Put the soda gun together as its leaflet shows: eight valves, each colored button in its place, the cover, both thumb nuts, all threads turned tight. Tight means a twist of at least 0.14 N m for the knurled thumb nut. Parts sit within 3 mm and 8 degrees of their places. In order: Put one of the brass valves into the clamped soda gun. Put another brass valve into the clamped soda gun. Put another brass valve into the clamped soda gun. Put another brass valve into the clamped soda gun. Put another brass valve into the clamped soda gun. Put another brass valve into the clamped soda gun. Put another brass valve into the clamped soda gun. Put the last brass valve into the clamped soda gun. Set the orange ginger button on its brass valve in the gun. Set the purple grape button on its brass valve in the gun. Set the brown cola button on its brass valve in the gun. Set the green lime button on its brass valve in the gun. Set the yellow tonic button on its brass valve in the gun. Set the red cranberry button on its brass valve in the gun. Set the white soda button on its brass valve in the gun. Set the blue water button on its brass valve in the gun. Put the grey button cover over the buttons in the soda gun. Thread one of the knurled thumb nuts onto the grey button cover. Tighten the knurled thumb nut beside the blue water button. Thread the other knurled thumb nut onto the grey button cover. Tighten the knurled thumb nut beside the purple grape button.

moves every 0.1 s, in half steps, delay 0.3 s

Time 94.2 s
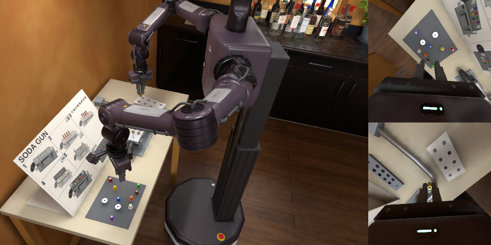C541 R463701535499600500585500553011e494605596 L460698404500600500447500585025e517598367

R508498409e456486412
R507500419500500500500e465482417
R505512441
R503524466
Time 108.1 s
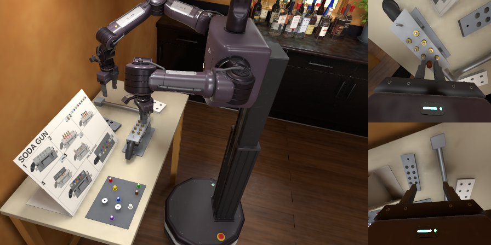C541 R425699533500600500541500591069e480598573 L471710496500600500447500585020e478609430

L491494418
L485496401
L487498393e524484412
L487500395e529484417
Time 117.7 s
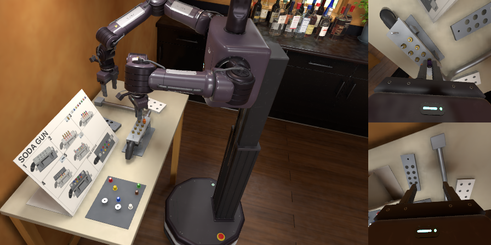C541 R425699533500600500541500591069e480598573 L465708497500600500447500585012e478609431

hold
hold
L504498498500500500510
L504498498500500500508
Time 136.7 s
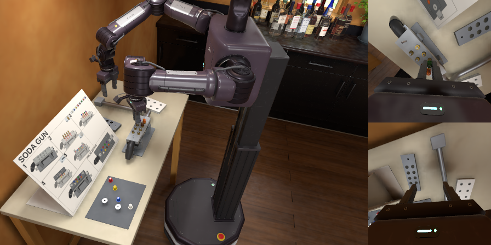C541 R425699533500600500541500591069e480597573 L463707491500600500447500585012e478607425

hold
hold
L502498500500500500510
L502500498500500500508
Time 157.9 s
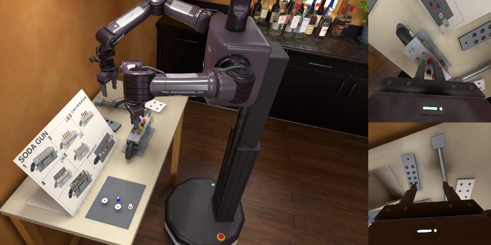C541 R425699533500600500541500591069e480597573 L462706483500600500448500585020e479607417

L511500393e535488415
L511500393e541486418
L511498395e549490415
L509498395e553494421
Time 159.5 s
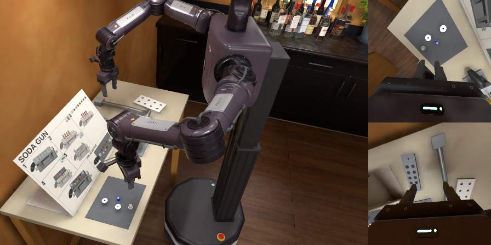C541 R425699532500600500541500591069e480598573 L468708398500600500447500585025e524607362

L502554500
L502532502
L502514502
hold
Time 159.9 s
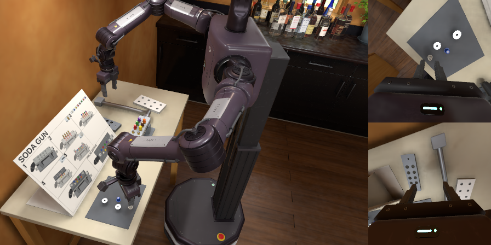C541 R425699532500600500541500591069e480597573 L469724394501600500448501585025e521613364

hold
hold
hold
hold
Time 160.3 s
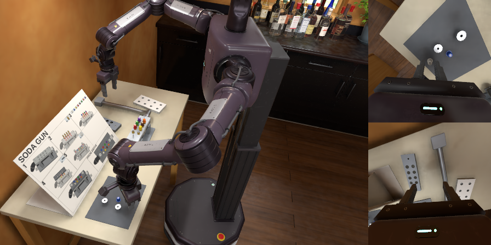C541 R425698532500600500541500591069e480597573 L469728394500600500447500585025e520613364

hold
L503496506
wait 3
L502508504
L505520506
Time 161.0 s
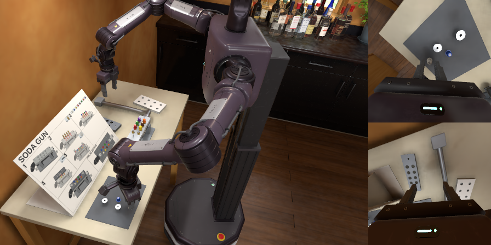C541 R425698532500600500541500591069e480597573 L469727395500600500447500585025e520613364

L504522504
L502516502
L502508502
hold
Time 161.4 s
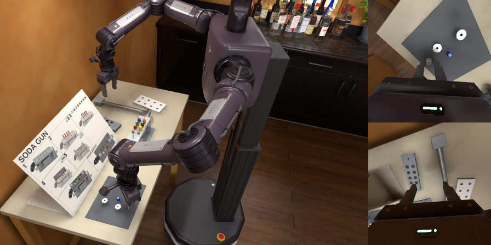C541 R425698532500600500541500591069e480597573 L469730395500600500447500585025e519614365

hold
L502498502500500500475
hold
hold
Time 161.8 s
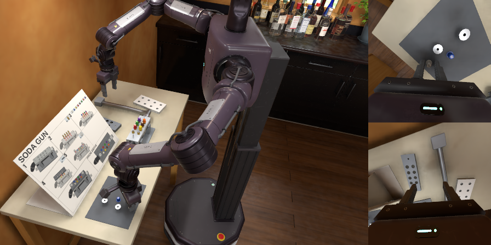C541 R425698532500600500541500591069e480597573 L469732395500600500447500585025e518615365

hold
hold
hold
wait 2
L502476502
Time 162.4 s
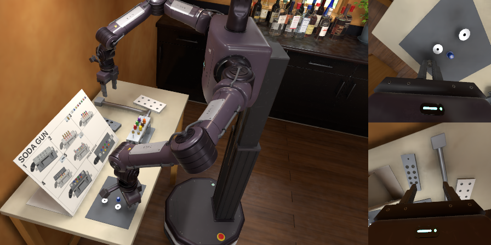C541 R425698532500600500541500591069e480597573 L469732395500600500447500585012e518615365

L502450502
L503422506
L503406512
Re497502494 L502406524500500500500e510470495
L501420536e492472505
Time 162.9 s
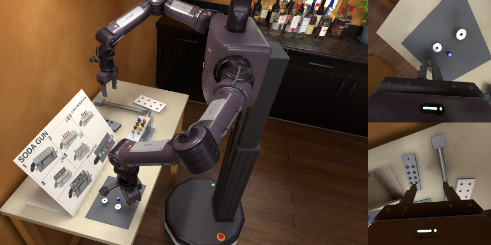C541 R425699532500600500541500591069e480597573 L469727395500600500448500585012e521614364

L501446552
L500470568
L500486586
L499494602
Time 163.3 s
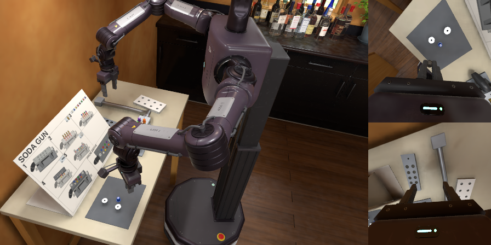C541 R425698532500600500541500591069e480597573 L469708400500600500447500585012e525607362

L500498608
L502498608e425496555
L499498606
L499500606
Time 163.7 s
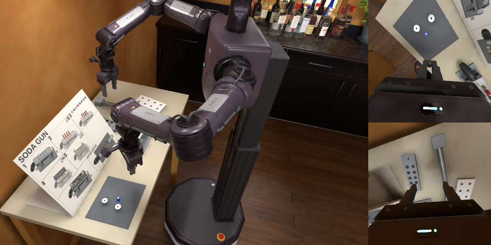C541 R425699532500600500541500591069e480597573 L468704421500600500448500585012e510607371

L501500606
L499498604
L499498604e445504583
L501498602e450490593
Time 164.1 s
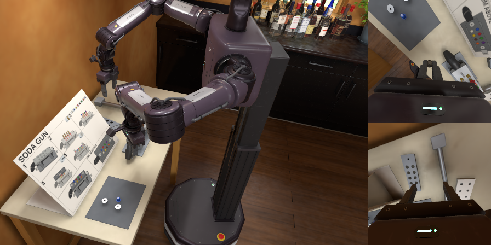C541 R425699533500600500541500591069e480597573 L467704442500600500448500585012e498607381

L500498590e461488586
L501502574e472492573
L502510546e484508546
L500514522e492512525
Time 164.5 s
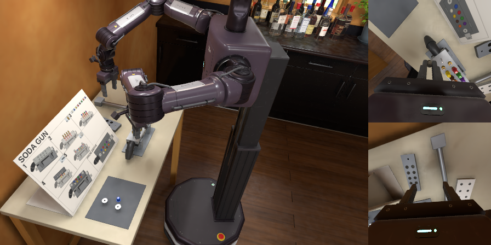C541 R425698533500600500541500591069e480597573 L467704468500600500448500585012e483606405

L503512506
hold
hold
hold
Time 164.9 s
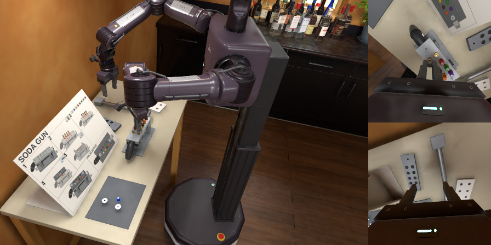C541 R425699533500600500541500591069e480597573 L467706477500600499448501585012e481607411

hold
hold
hold
L502500496
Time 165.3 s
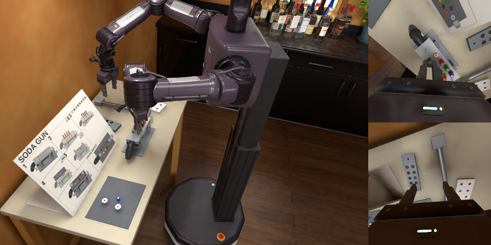C541 R425698533500600500541500591069e480597573 L467706477500600500448500585012e481608411

hold
hold
L504500498
hold
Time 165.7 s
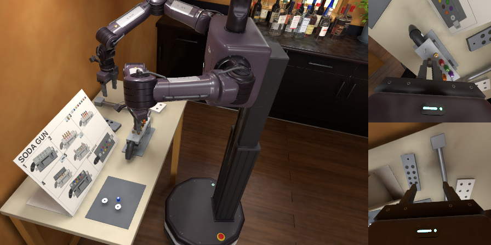C541 R425699533500600500541500591069e480597573 L466707477500600500448500585012e481608411

hold
L504502500
L504506500
L504512500
L504514500
L504510500
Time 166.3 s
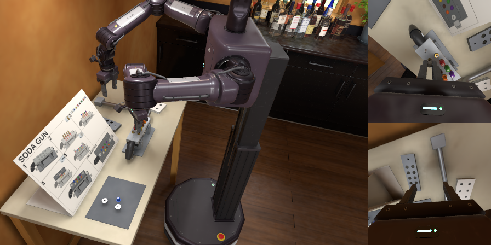C541 R425699533500600500541500591069e480597573 L467707477500600500448500585012e481608411

L504506498
hold
L502500498
hold
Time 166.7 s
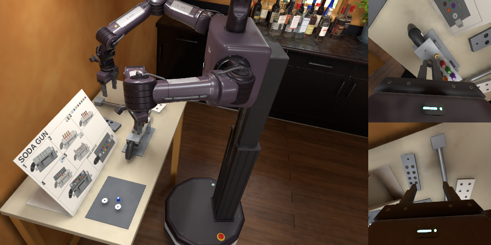C541 R425699533500600500541500591069e480597573 L467710477500600500448500585012e481610412

hold
hold
L502500500500500500510
L502498500500500500508
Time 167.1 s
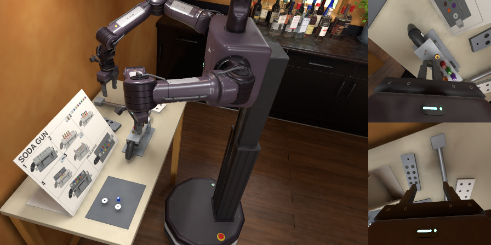C541 R425699533500600500541500591069e480597573 L467710477500600500448500585012e481610412

hold
hold
hold
hold
hold
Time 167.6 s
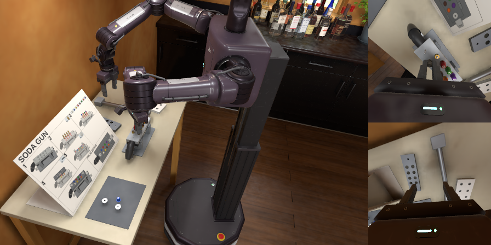C541 R425699533500600500541500591069e480597573 L467710477500600500448500585012e481610412

hold
L504484498
L501470492500500500505
L500472474500498500500
L496484452500494500500
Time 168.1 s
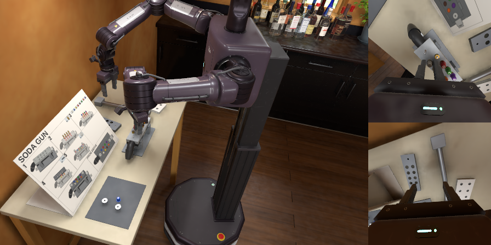C541 R425699533500600500541500591069e480597573 L467709477500600500448500585020e481609412

L491494424500492500500
L488498405500488500500
L487498397500488500500e539492422
L489500397500488500500e544490426
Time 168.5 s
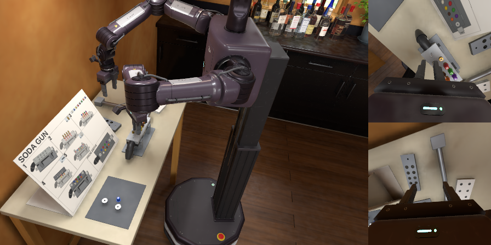C541 R425699533500600500541500591069e480597573 L465705467500600499444501583025e484607402

L487500399500486500500e546492432
L489500399500488500500e549494437
L487498399500488500500e548496448
L487498399498488500500e544498456
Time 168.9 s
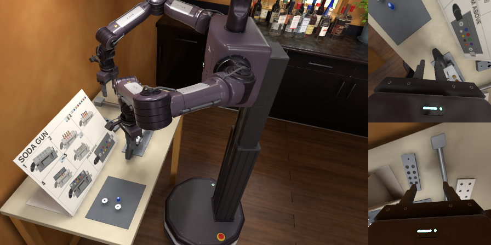C541 R425698532500600500541500591069e480597573 L463705447500600500437500578025e492605389

L487498399498488500500e544498458
L487500401500486500500
L490510413500488500500
L491520426498490500500
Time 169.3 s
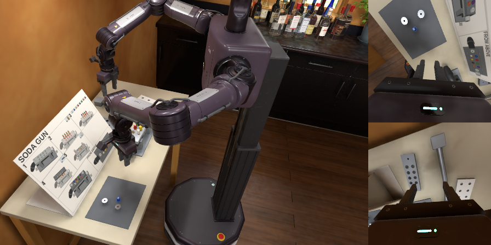C541 R425698533500600500541500591069e480597573 L459705421500600500429500571025e506604373

L493540446498490500500
L497564464500490500500
L498574480500490502500
L499570494498490502500
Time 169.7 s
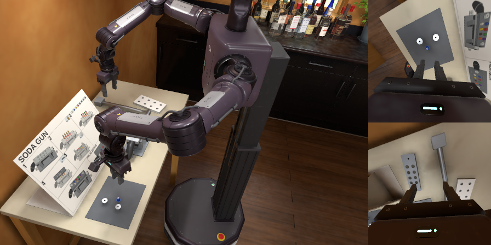C541 R425698532500600500541500591069e480597573 L457710404501600500423500564025e512606369

L502550500
L502530502500496502500e485508511
L504514502e491502507
hold
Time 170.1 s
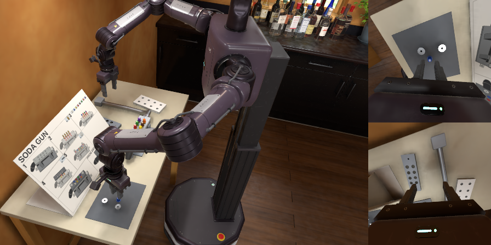C541 R425699532500600500541500591069e480597573 L456725401500600500420501559025e510612370

L502496502500500500500
hold
L500498502
hold
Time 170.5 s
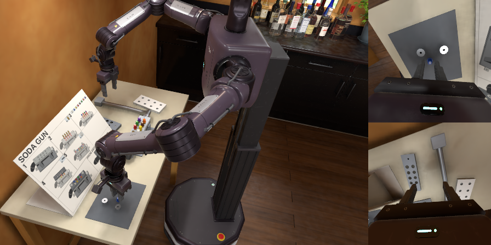C541 R425698532500600500541500591069e480597573 L456728401500600500419500558025e509613371

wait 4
L502498504
hold
hold
hold
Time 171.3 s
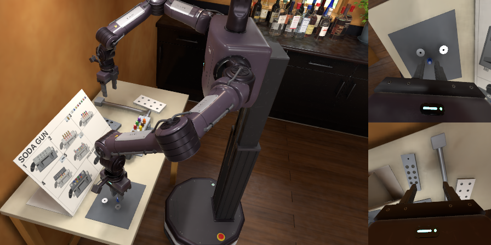C541 R425698532500600500541500591069e480597573 L456727402500600500419500558025e508613372

L502506500
L500516500
L500520502
L502518502
